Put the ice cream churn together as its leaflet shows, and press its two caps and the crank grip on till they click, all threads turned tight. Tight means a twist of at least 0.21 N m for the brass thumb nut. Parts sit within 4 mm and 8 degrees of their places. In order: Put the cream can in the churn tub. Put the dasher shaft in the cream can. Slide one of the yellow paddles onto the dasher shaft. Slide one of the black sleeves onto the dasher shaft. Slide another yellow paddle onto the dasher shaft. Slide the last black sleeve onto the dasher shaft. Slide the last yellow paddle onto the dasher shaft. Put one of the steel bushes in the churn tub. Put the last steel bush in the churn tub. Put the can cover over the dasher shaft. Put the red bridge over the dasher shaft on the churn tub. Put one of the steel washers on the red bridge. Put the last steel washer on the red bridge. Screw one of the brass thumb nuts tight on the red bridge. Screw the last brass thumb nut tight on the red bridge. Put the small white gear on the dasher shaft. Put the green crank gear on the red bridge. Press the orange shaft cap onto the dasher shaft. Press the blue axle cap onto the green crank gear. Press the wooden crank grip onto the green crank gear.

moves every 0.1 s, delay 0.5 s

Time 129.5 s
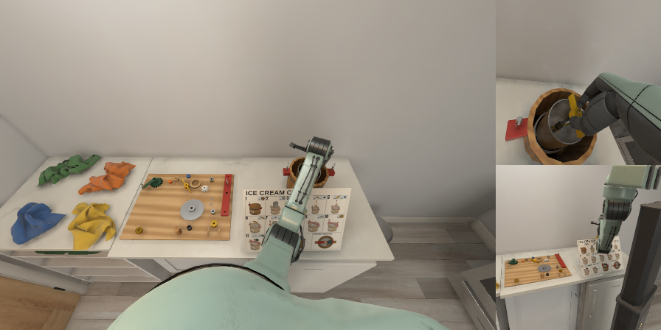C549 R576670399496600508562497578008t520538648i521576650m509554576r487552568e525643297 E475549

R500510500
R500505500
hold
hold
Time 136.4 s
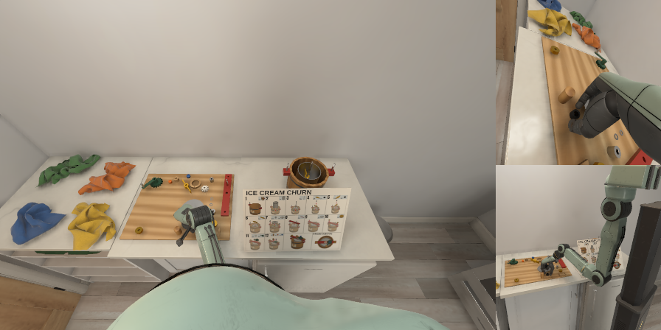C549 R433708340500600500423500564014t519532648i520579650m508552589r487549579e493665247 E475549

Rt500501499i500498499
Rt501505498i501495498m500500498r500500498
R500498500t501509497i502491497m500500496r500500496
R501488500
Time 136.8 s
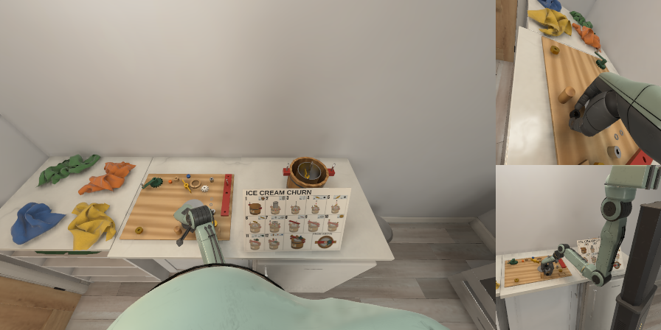C549 R433708340500600500423500564008t520536649i521574650m508552589r487549579e493665247 E475549

R502476501m500500496r500500497
R508464505500501500500m500500496r500500497
R516457510499503500500m500500496r500500497
R528461516499504500500m500500496r500501497
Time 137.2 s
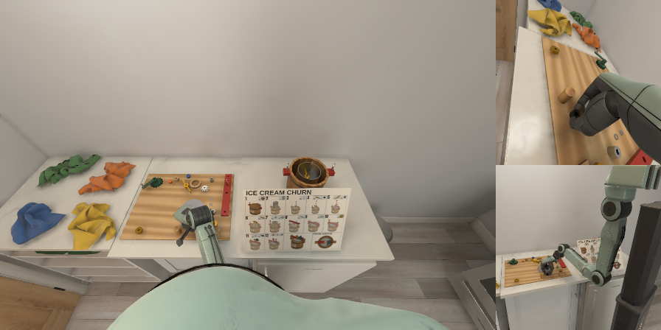C549 R433708340500600500423500564006t520537648i521573650m508553587r487549577e493665247 E475549

R537470522500505499500m500500496r500501497
R543478526500506499500
R545483526499506500500m500500497r500501497
R546484527499506499500
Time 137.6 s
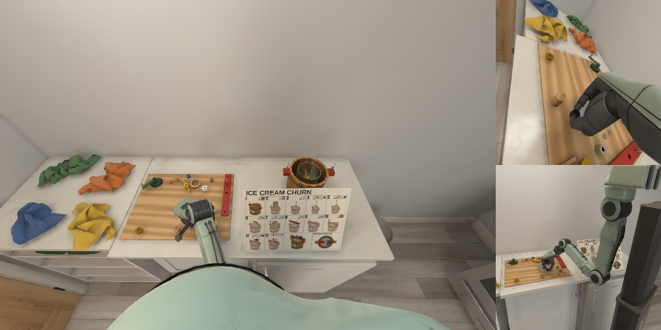C549 R436693342499600500425499566006t520538648i522572650m508553582r487549573e492665250 E475549

R545484526500506499500m500501498r500501498
R545484526500507499500
R546485526500507499500
R546484526500506499500
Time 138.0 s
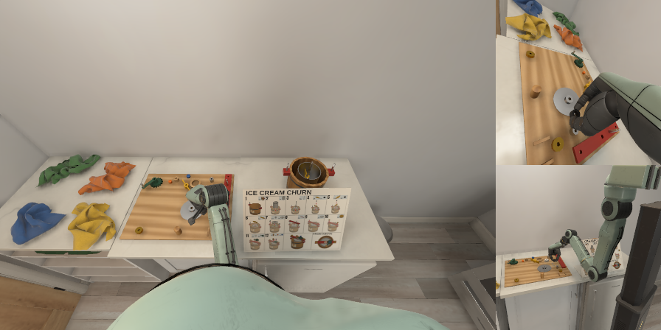C549 R454683352499600500430499572006t520538648i522572650m508553578r487550570e492664258 E475549

R546484525500506499500
R546484524500507499500
R546484523500507499500
R547483522500507499500
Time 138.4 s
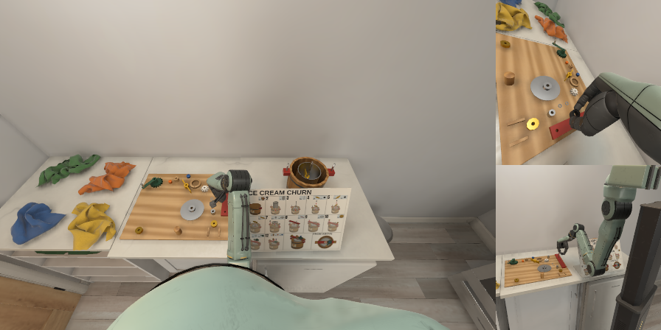C549 R474676364499600500438500578006t520538648i522572650m508554576r487551568e496662269 E475549

R547482521501507500500
R547482519501507500500
R548483517500506499500
R548483517500507499500
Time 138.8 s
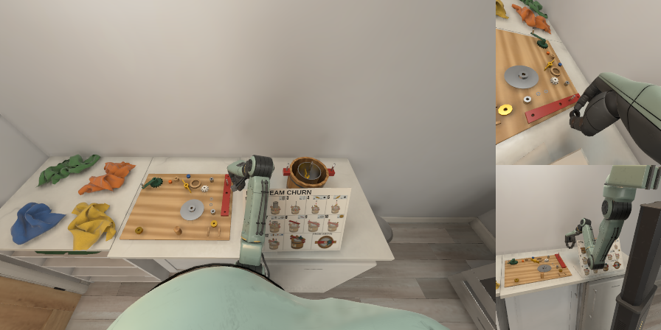C549 R494669374500600500446500584006t520538648i522572650m508554576r487551568e502657280 E475549

R548482516500507499500
R549482515500507499500
R549482513501507499500
R549482512501507499500
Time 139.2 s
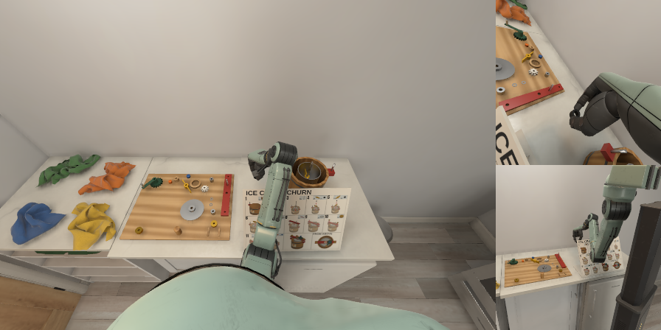C549 R515661383499600500454500589006t520538648i522572650m508554576r487551568e512651290 E475549

R549482512500507500500
R549482512500507500500
R549482512501507499500
R549482512501508499500
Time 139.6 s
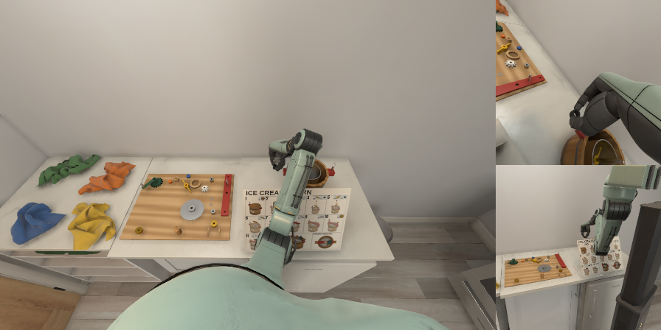C549 R537653390500600500464500593006t520538648i522572650m508554576r487551568e522643298 E475549

R547486511501507499500
R537501508501505499500
R525517505500504499500
R512522503
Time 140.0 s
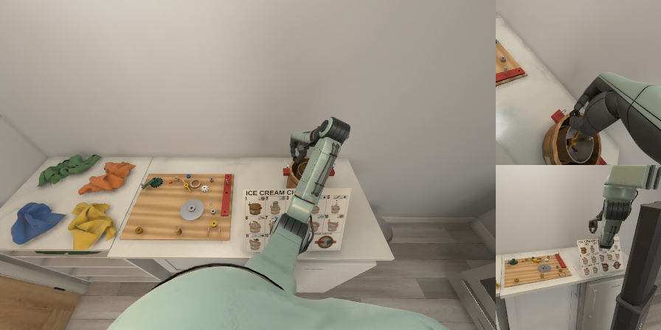C549 R559646395499600500474500597006t520538648i522572650m508554576r487551568e534633304 E475549

R503518501
R498510500
R498503500
hold
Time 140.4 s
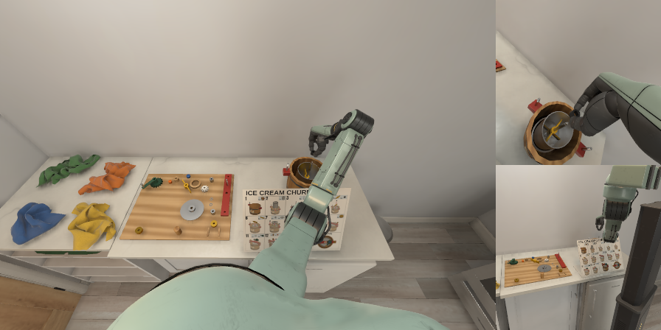C549 R575646399499600500482500598006t520538648i522572650m508554576r487551568e542626307 E475549

hold
R500500500t502508498r500501499
hold
hold
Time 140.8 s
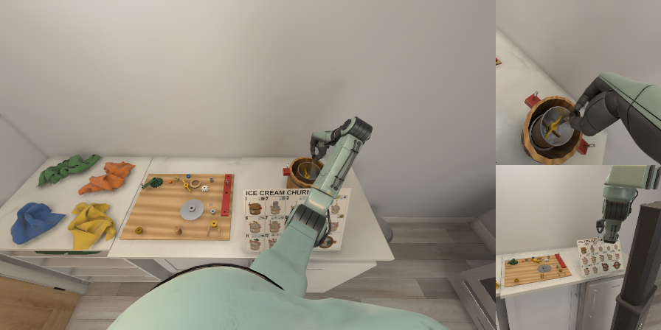C549 R576650399500600500483500598006t520538648i522572650m508554576r487551568e541627306 E475549

R500506499501500500500
R500513499502500499500
R500516500
R499514500
R499513500
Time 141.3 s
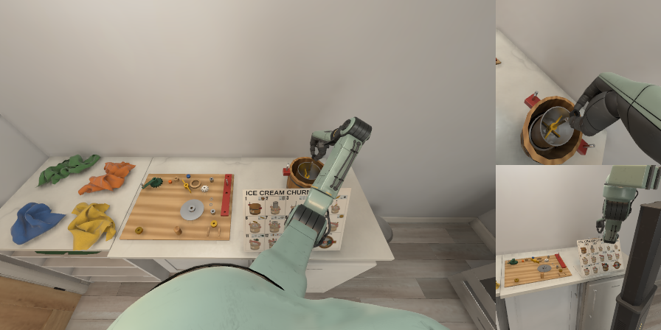C549 R576651399500600500483500598006t520538648i522572650m508554576r487552567e541628306 E475549

R500513500
R500515500500500502500
R501517499500500504500
R502521500500500505500
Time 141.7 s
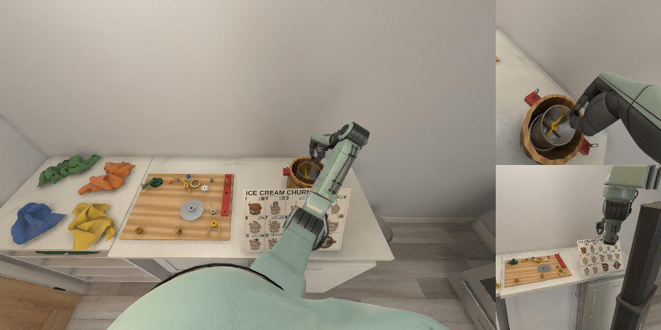C549 R577656399501600502483498598006t520538648i522572650m508554576r487552567e540630304 E475549

R502524500499500507500
R502525500499500507500
R501524500499500506500
R501520500500500505500
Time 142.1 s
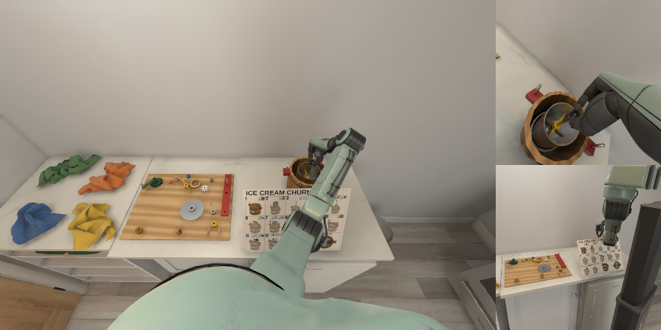C549 R576662399499600502483498598006t520538648i522572650m508554576r487552567e540632303 E475549

R501516500500500503500
R500513500
R499510500500500500500
R499506500
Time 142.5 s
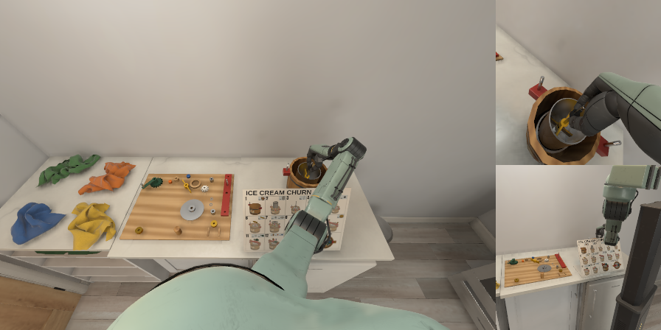C549 R577673399489599500483498598006t520538648i522572650m508554576r487552567e542630303 E475549

hold
hold
hold
R500499500t501504499i500496499
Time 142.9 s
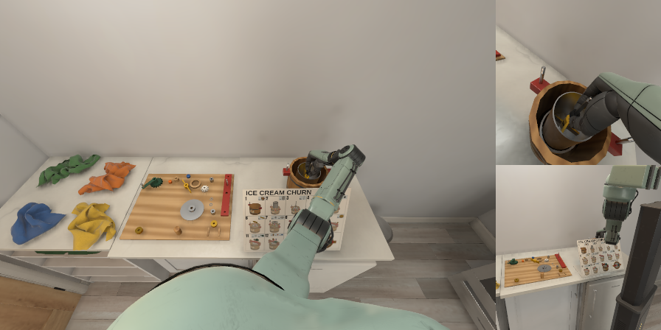C549 R577680399485599499482498598006t520538648i522572650m508554576r487552567e543629303 E475549

R500498500t499500500i500499500
Rt500499500i500501500
R500498500
R500488499t500499500i500501500
